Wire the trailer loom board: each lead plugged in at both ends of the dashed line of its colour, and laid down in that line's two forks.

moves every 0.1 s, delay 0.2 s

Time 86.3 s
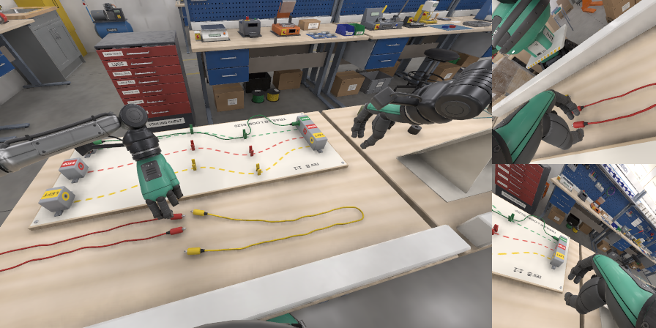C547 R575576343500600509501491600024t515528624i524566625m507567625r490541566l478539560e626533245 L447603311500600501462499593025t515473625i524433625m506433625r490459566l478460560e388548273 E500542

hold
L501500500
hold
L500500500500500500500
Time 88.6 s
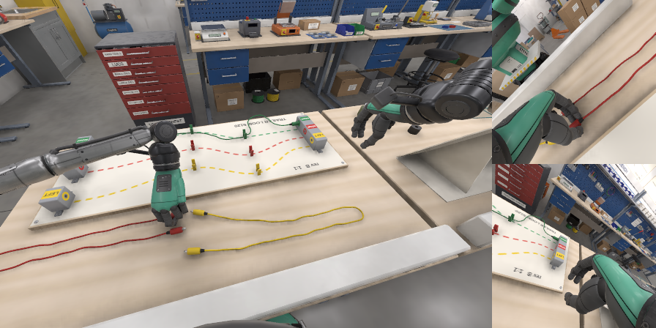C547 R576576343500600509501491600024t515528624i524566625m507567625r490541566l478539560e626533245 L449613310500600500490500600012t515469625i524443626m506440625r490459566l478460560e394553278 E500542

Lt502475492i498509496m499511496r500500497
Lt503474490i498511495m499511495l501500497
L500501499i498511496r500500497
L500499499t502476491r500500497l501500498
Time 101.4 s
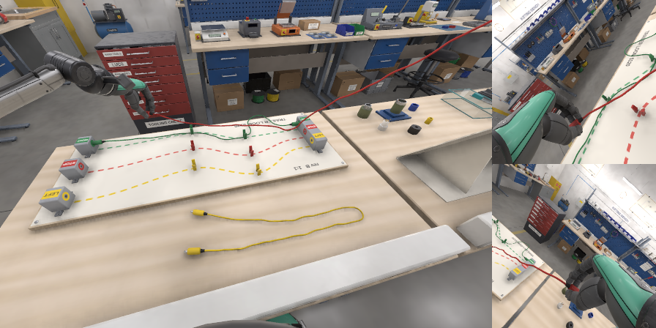C547 R623513355491598519460479589008t515533624i524554625m506557626r490543556l478542551e617526267 L418580382500598518475517405008t515466625i524444625m506442625r490458556l478458551e385543270 E500542

R496530501499500499500 L500529499
R492526501e508511485 L501525499e501504501
R486521501 L502521500
R482518502 L502518500
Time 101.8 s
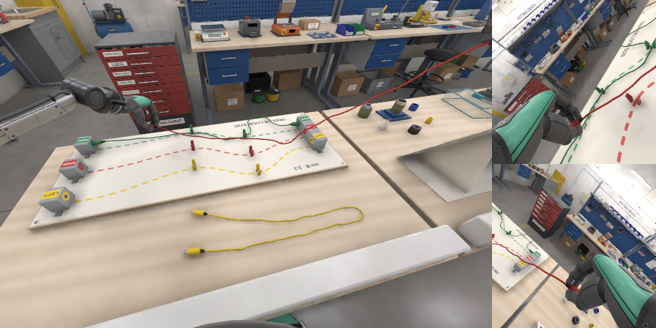C547 R621527356493598516458482589008t515533624i524554625m506557626r490543556l478542551e620532263 L418594381499598518474517405008t515466625i524444625m506442625r490458556l478458551e385546270 E500542

R479516503 L502516499
R477517505500501501500 L501515498
R472519510500502501500 L500513498
R465521517501503501500 L498509497
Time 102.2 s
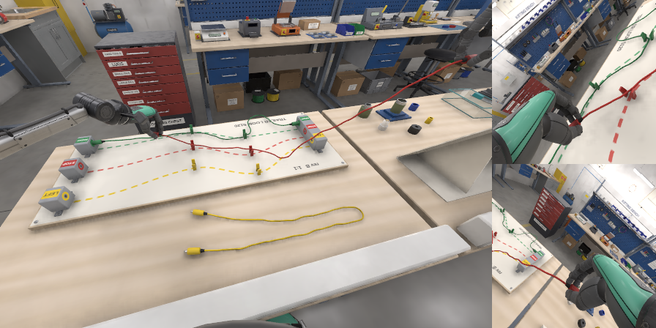C547 R615534357493598516458483589008t515533624i524554625m506557626r490543556l478542551e622535259 L418600381499598518474517405008t515466625i524444625m506442625r490458556l478458551e386548270 E500542

R456523526501504500500 L495506495500499500500
R450525533501505501500 L493503494500498500500
R446527537502506501500 L492501494500498500500
R446527537502506501500 L492501494500498500500
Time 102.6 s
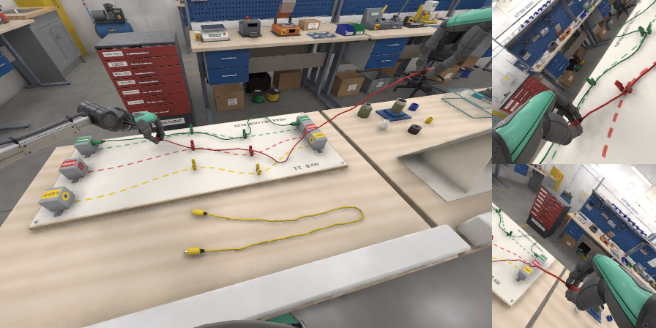C547 R599543365494598517463482591008t515533624i524554625m506557626r490543556l478542551e619539264 L417604380499598518475517405008t515466625i524444625m506442625r490458556l478458551e385549268 E500542

R446527537502506500500 L491501494500497500500
R446527537502507500500 L492500494
R446527537503507500500e470508532 L492500494500498500500
R446526537503506501500e466507532 L492501493500498500500
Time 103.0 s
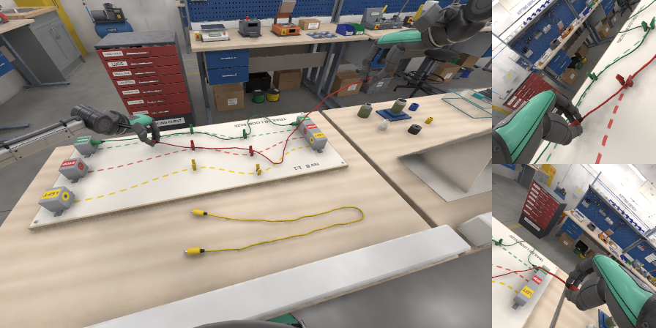C547 R578554380494598520471480593008t515533624i524554625m506557626r490543556l478542551e610545276 L414605377498598518478518404008t515466625i524444625m506442625r490458556l478458551e383548266 E500542

R446526537503506500500e461507532 L492501493500498500500
R446528537502507500500e456507531 L492501493499498500500
R449528535502507500500 L491501494499498500500
R454529531502506500500 L492501494500498500500
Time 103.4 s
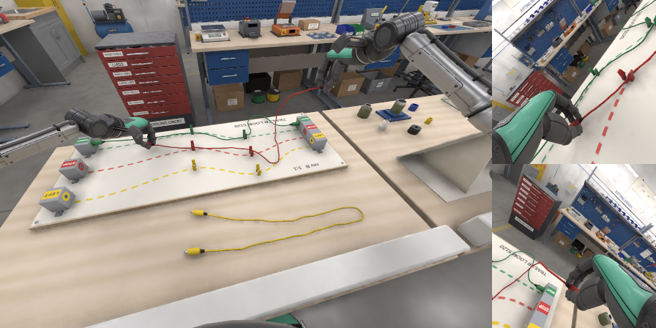C547 R556566395496597523479477595008t515533624i524554625m506557626r490543556l478542551e594548289 L411605375498598518481518404008t515466625i524444625m506442625r490458556l478458551e381548263 E500542

R466533518500505500500 L492501493500498500500
R481537505498503500500 L492500493500497500500
R498542491497501499500 L493500493
R508543482496499499500 L493500493500498500500
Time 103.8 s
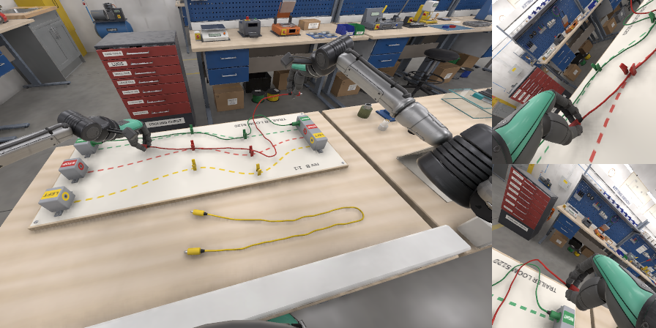C547 R539578405497597523486476596008t515533624i524554625m506557626r490543556l478542551e580551295 L407606372498598518484517403008t515466625i524444625m506442625r490458556l478458551e380547260 E500542

R513542476496496500500 L491500492500498500500
R512538475497493500500e525515482 L489500491500497500500
R511532476499490500500 L485499488500496500500
R510525479499490500500 L480498484500494500500
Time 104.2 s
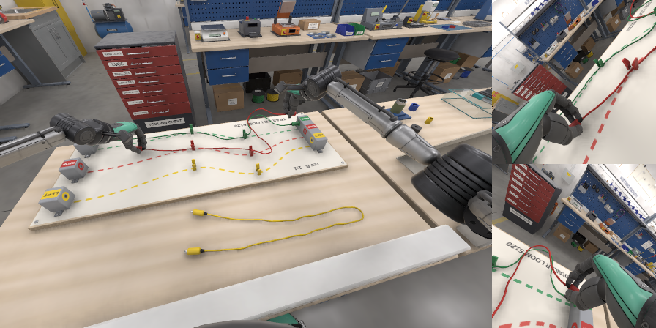C547 R541596398497598518483481597008t515533624i524554625m506557626r490543556l478542551e587559289 L404606369497598518487517402008t515466625i524444625m506442625r490458556l478458551e378546257 E500542

R507516486500492500500 L475497480500493500500m499512494
R504508492500495500500 L473497478500493500500
R501503497 L471496478500493500500
L471497478499492500500
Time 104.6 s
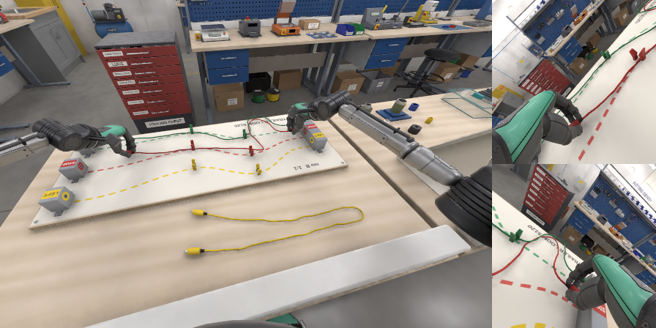C547 R544605390495598518471482594008t515533624i524554625m506557626r490543556l478542551e593561284 L395605362496598518495517402008t515466625i524443625m505442625r490458556l478458551e375543249 E500542

R500500500 L473497479499492500500
L475497480500493500500
L480497485500495500500
L488498490500497500500
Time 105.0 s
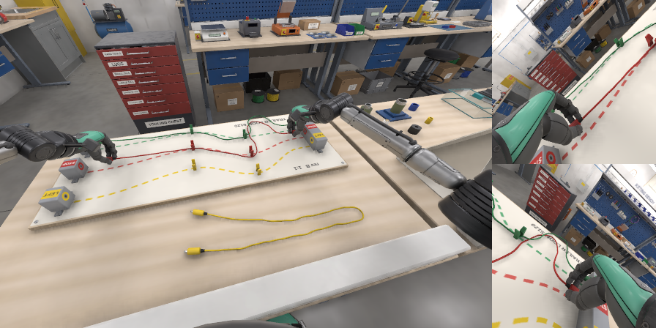C547 R545605390495598517470482594008t515533624i524554625m506557626r490543556l478542551e594562284 L384604354494598517506517402008t515466625i524443625m505442625r490458556l478458551e372538240 E500542

L494499496
L497499498
hold
hold
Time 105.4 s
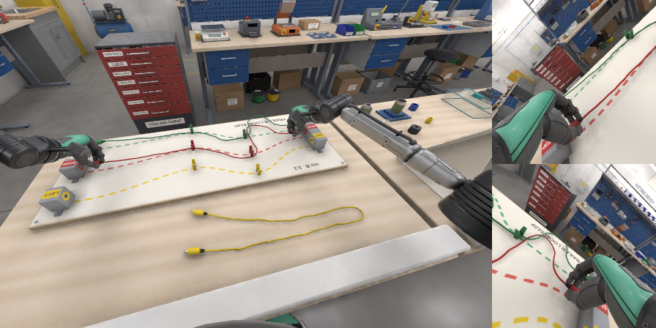C547 R545605390495598517470482594008t515533624i524554625m506557626r490543556l478542551e594562284 L379603350493598517510518402008t515466625i524443625m505442625r490458556l478458551e372537237 E500542

hold
hold
R500494499
R500487497
R501477494
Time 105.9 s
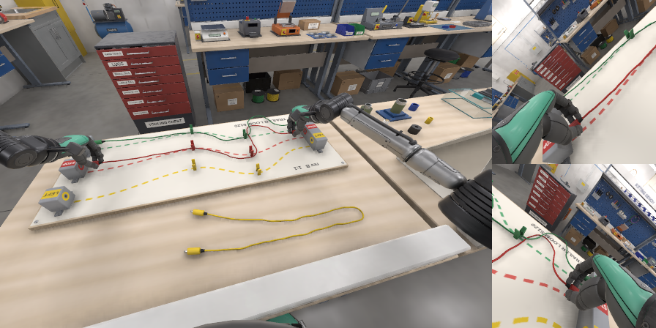C547 R545604390495598517470482594008t515533624i524554625m506557626r490543556l478542551e594561284 L379603350493598517510517402008t515466625i524443625m505442625r490458556l478458551e372537237 E500542

R504469490
R512463486500499500500
R520461483500498500500
R528460481500497499500
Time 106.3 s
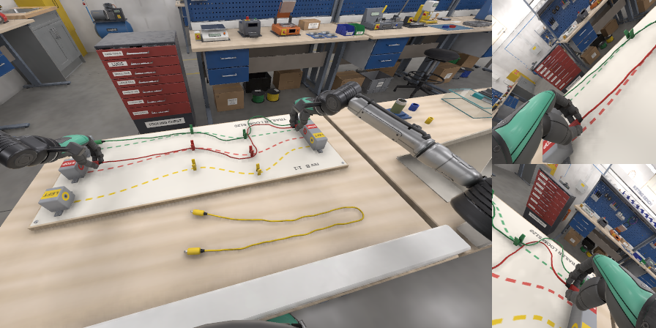C547 R547593386495598517470482594008t515533624i524554625m506557626r490543556l478542551e599558282 L379603350493598517510517402008t515466625i524443625m505442625r490458556l478458551e372537237 E500542

R532459479499497499500
R533459479499497500500e525480481
R532460480
R529461482500498500500
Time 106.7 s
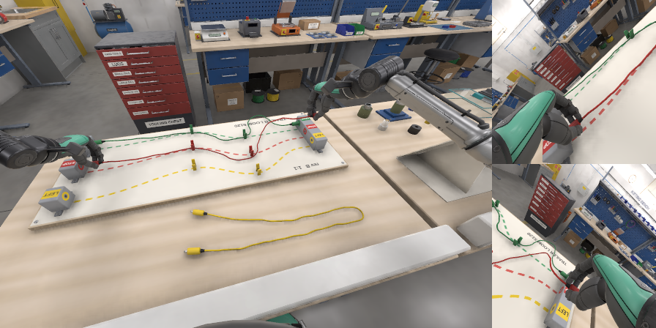C547 R559577378495598517467482593008t515533624i524554625m506557626r490543556l478542551e609551275 L379603350493598517510517402008t515466625i524443625m505442625r490458556l478458551e372537237 E500542

R524463484500497499500
R520464486 Lt500478491
R518465487499498500500
R517464487
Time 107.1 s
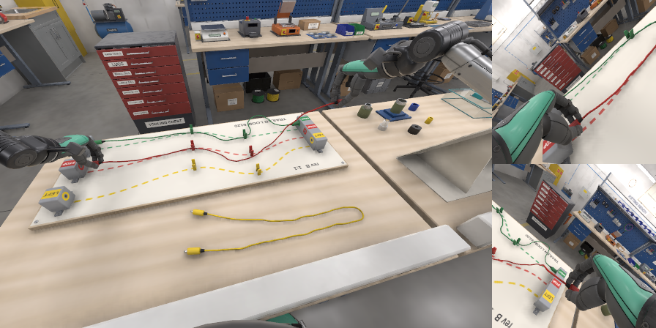C547 R569562372495598517464482591008t515533624i524554625m506557626r490543556l478542551e615545269 L379603350493598517510517402008t515466625i524444625m505442625r490458556l478458551e372537237 E500542

R516465487499498500500
R516466488
R514470489500498500500
R511477492
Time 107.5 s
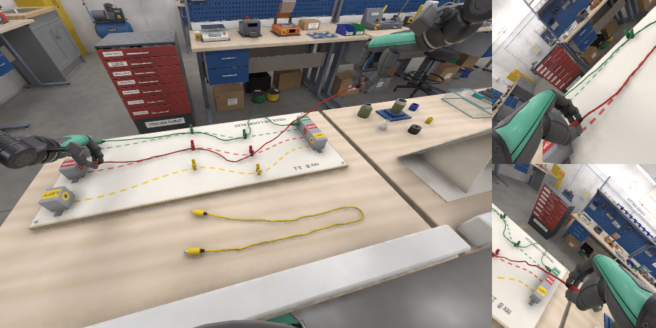C547 R576546366495598516462483591008t515533624i524554625m506557626r490543556l478542551e617541267 L379603350493598517510517402008t515466625i523444625m505442625r490458556l478458551e372537237 E500542

R507485495
R503492497
hold
hold
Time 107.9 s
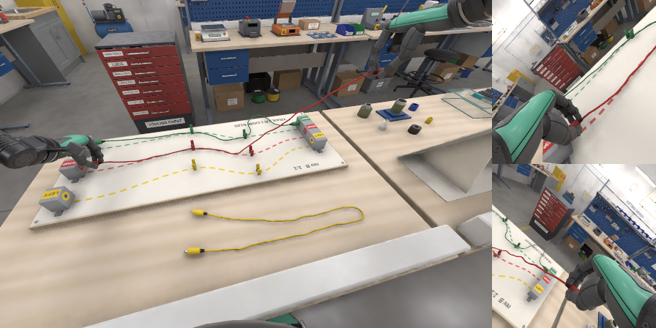C547 R579541364494598516461483590008t515533624i524554625m506557626r490543556l478542551e617539267 L379603350493598517510517402008t515466625i523444625m505442625r490458556l478458551e372537237 E500542

hold
R501499500
hold
hold
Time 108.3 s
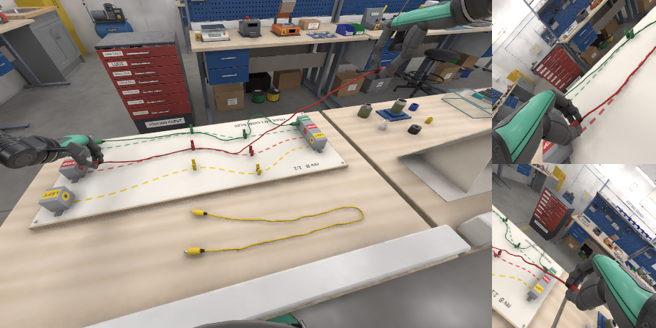C547 R579541364494598516461483590008t515533624i524554625m506557626r490543556l478542551e617539267 L379603350493598517510517402008t515466625i523444625m505442625r490458556l478458551e372537237 E500542

hold
hold
hold
hold
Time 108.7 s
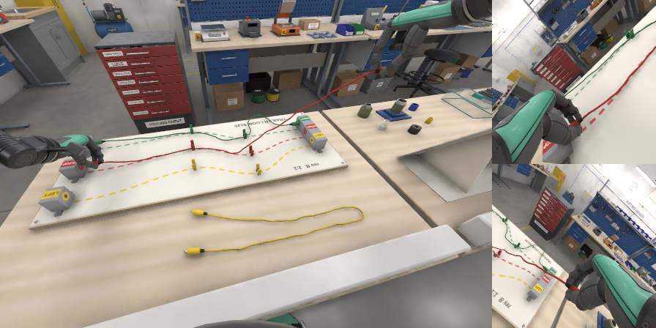C547 R579540364494598516461483590008t515533624i524554625m506557626r490543556l478542551e617539267 L379603350493598517510517402008t515466625i523444625m505442625r490458556l478458551e372537237 E500542

hold
hold
hold
hold
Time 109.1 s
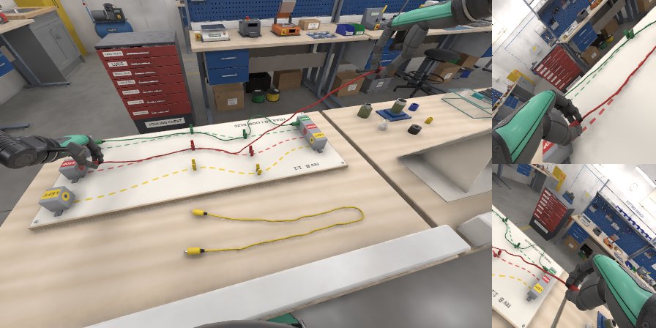C547 R579540364494598516461483590008t515533624i524554625m506557626r490543556l478542551e617539267 L379603350493598517510517402008t515466625i523444625m505442625r490458556l478458551e372537237 E500542

hold
hold
hold
hold
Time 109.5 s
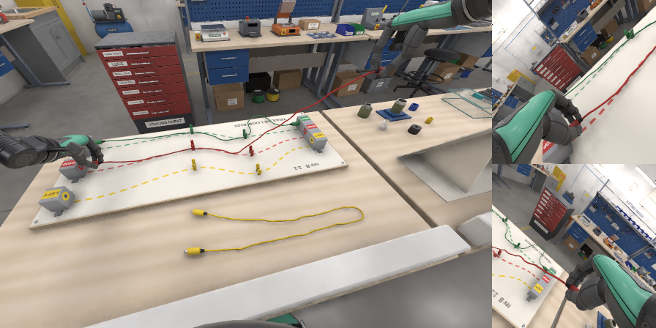C547 R579540364494598516461483590008t515533624i524554625m506557626r490543556l478542551e617539267 L379603350493598517510517402008t515466625i523444625m505442625r490458556l478458551e372537237 E500542

hold
hold
hold
hold
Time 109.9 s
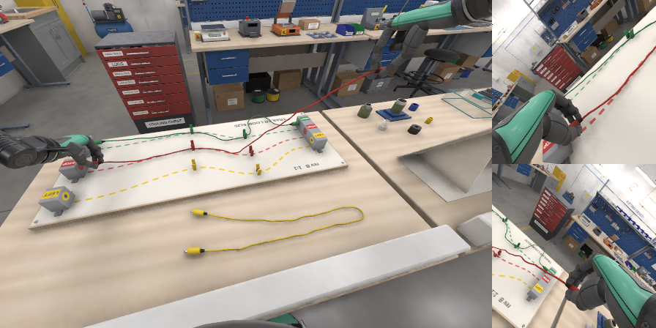C547 R579540364494598516461483590008t515533624i524554625m506557626r490543556l478542551e617539267 L379603350493598517510517402008t515466625i523444625m505442625r490458556l478458551e372537237 E500542

hold
R501503499
R503508499
R507514498
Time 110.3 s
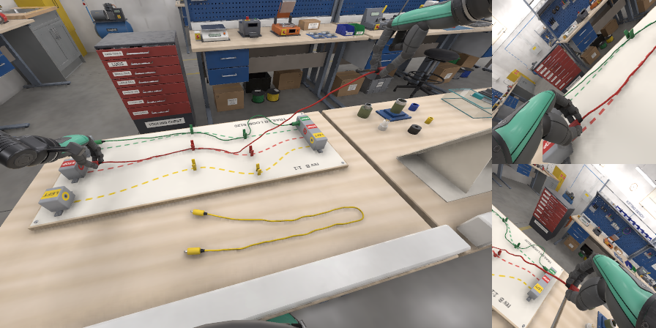C547 R579541364494598516461483590008t515533624i524554625m506557626r490543556l478542551e617539267 L379603350493598517510517402008t515466625i523444625m505442625r490458556l478458551e372537237 E500542

R509519498e507501487
R511523497
R512526497
R513528497
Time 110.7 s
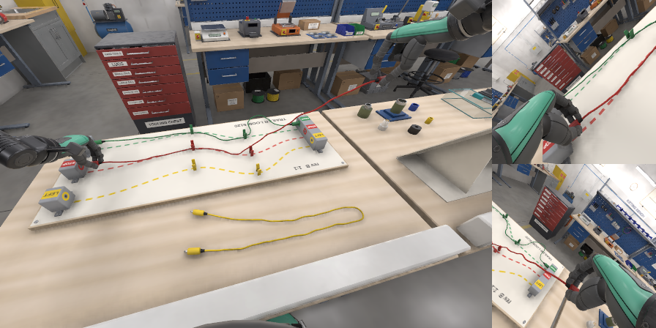C547 R583548363494598517461483590008t515533624i524554625m506557626r490543556l478542551e620540262 L379603350493598517510517402008t515466625i523444625m505442625r490458556l478458551e372537237 E500542

R513527497
R511525498
R510522498
R508516498 L499500500500499500500
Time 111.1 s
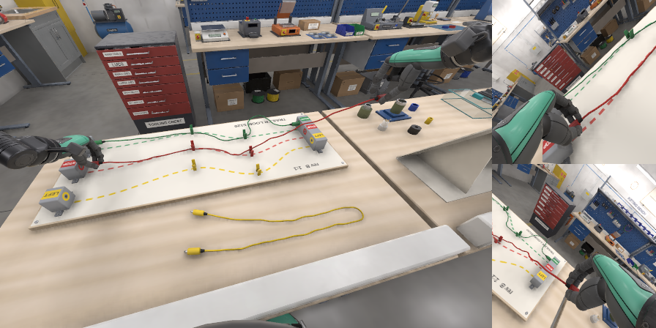C547 R588559362494598517461483590008t515533624i524554625m506557626r490543556l478542551e622542256 L379603350493598517510517402008t515466625i523444625m505442625r490458556l478458551e372537237 E500542

R505510498
R502504499
R501502500
hold
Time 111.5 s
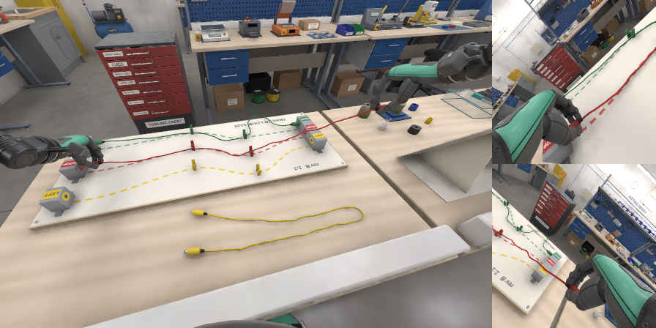C547 R590564362494598516461483590008t515533624i524554625m506557626r490543556l478542551e623542254 L379604350493598517510517402008t515466625i523444625m505442625r490458556l478458551e372537238 E500542

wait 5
R501499499
hold
hold
hold
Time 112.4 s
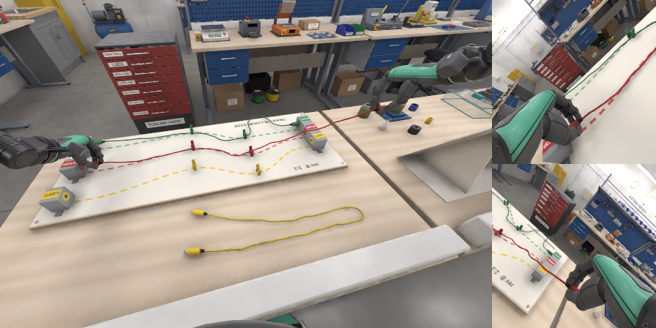C547 R590564362494598516461483590008t515533624i524554625m506557626r490543556l478542551e623542254 L379604350493598517510517402008t515466625i523444625m505442625r490458556l478458551e372537238 E500542

hold
R500504500
R500509499
R501517498 Lt500478492i498511496m501513494
R501523498
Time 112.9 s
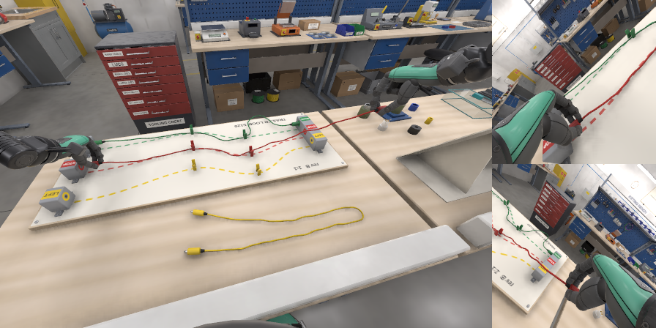C547 R590566361494599516461483590008t515533624i524554625m506557626r490543556l478542551e623542253 L379604350493598517510517402008t515466625i523444625m505442625r490458556l478458551e372537238 E500542

R501528497
R502529497
R502528497
R501526497
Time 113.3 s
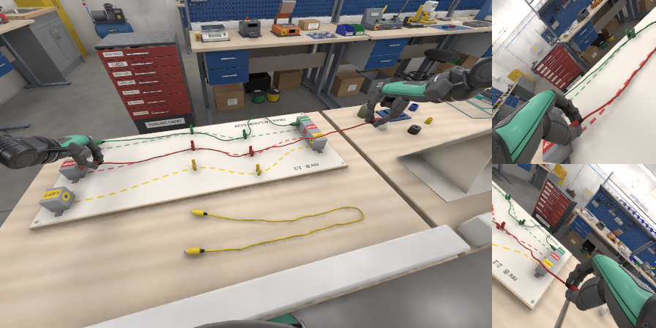C547 R591577360494598516460483590008t515533624i524554625m506557626r490543556l478542551e624543251 L379604350493598517510517402008t514467625i524445625m508442625r490458556l478458551e372537238 E500542

R501519498 Lt502477491i498509496m498512494
R501512499
R501506500
hold
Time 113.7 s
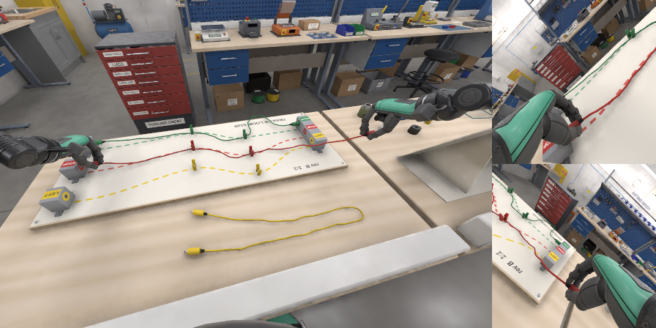C547 R591585360494598516460483590008t515533624i524554625m506557626r490543556l478542551e624544249 L379604350493598517510517402008t514467625i524445625m508442625r490458556l478458551e372537238 E500542

hold
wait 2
R494498505500501500500 Lt503477491
R486497511500502500500
R475495521501504500500
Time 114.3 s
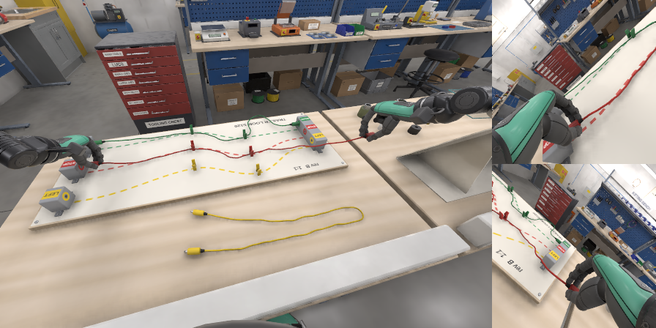C547 R591586360494598516461483590008t515533624i524554625m506557626r490543556l478542551e624545250 L379604350493598517510517402008t514467625i524445625m508442625r490458556l478458551e372537238 E500542

R466492529502505500500 L500500500
R458491535502506500500e479512539
R456490538502507501500
R455490539502507501500 Lm498513493
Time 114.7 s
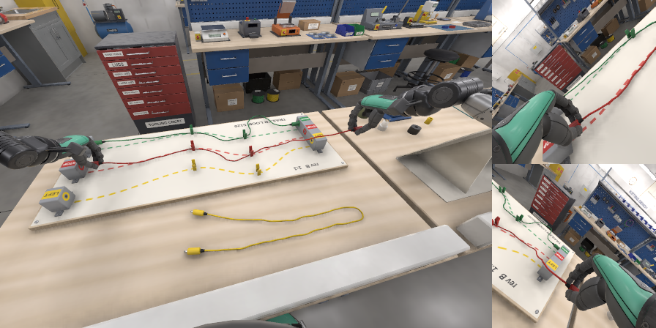C547 R578583371495598518467481592008t515533624i524554625m506557626r490543556l478542551e618550262 L379603350493598517510517402008t515467625i524445625m508442625r490458556l478458551e372537238 E500542

R455492538502507500500
R454495538503507500500
R454497539503507500500 Lt503477492
R454499539503507500500
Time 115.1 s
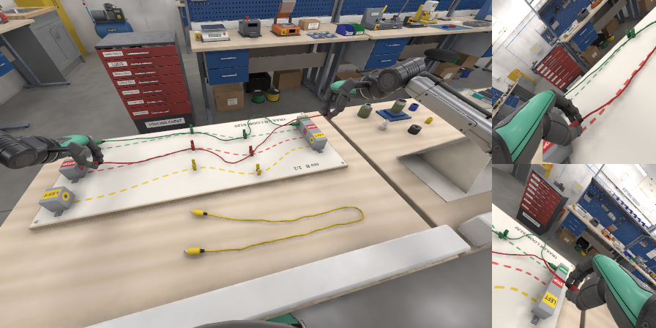C547 R562580385496598521475479595008t515533624i524554625m506557626r490543556l478542551e604553279 L379603350493598517510517402008t515467625i524445625m507443624r490458556l478458551e372537237 E500542

R456500537503506500500
R463506530502506500500
R472514520500505500500
R487525504498503500500e486503505 Lt503476491
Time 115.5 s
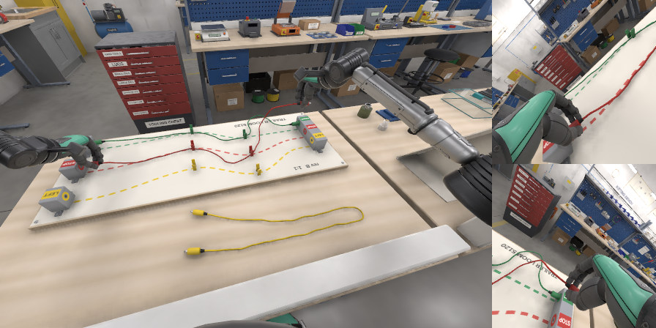C547 R543580402498597524484476596008t515533624i524554625m506557626r490543556l478542551e586553292 L379603350493598517510517402008t515467625i524445625m507443624r490458556l478458551e372537237 E500542

R499533490496501500500
R509537481496498499500
R511538477496494500500
R513533476498491500500
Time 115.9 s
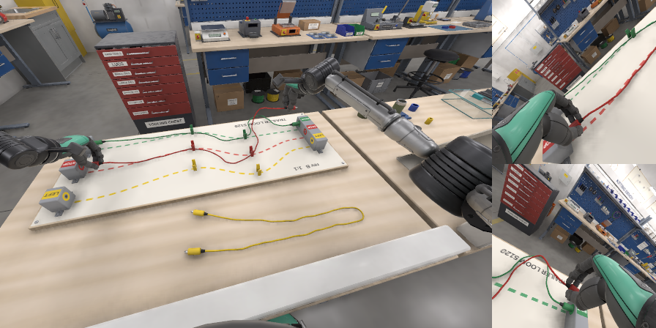C547 R540591401499598520487480597008t515533624i524554625m506557626r490543556l478542551e584556292 L379604350493598517510517402008t516467625i524445625m507443624r490458556l478458551e372537238 E500542

R511527478499490500500
R508519483500491500500
R505512489500493500500
R503506495
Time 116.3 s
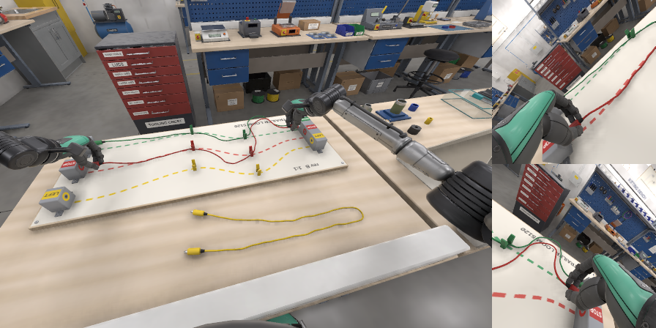C547 R544604392498598518475482595008t515533624i524554625m506557626r490543556l478542551e592561285 L379604350493598517510517402008t516467625i524445625m507443624r490458556l478458551e372537238 E500542

R501503498
R500501499499500500500
hold
R500499500
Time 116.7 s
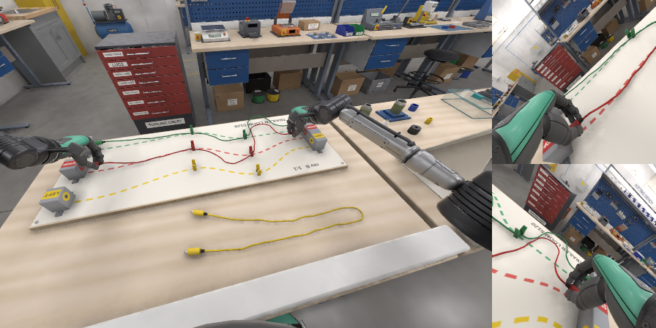C547 R545606390497598517471482594008t515533624i524554625m506557626r490543556l478542551e594562284 L379604350493598517510517402008t516467625i524445625m507443624r490458556l478458551e372537238 E500542

hold
hold
hold
R504499501500499500500 L496500499
R508499502500498500500 L492500498500499499500
